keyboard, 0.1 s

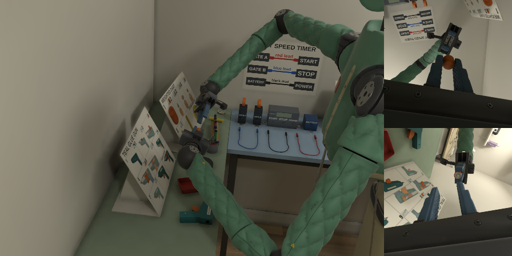R 87 793 1615, -16 24 -96, 50 -81 -29, 31. L 68 790 1492, 17 0 99, -92 -36 16, 19. Base. Camera 1888, 3 46 89, 100 -5 0

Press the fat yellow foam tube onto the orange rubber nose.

R> d5 f6 w26 i5 q2 j5 L> d3 f5 w13 k2 l11 x9
